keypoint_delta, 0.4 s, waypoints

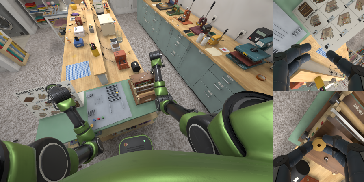R 168 666 624, -1 100 -3, -45 -3 -89, 17, tips 0 -18 145, 12 16 146, -12 15 146. L -539 574 351, -35 82 45, -83 -49 26, 30, tips 0 24 145, 12 -23 147, -12 -23 147. Base. Camera 899, 0 85 52, 100 0 0

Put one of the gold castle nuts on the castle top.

R501505501492500486506500512t500515494i500487495m500488495 L500500500496498501504502499t500501500i500500500m500500500 B500500500
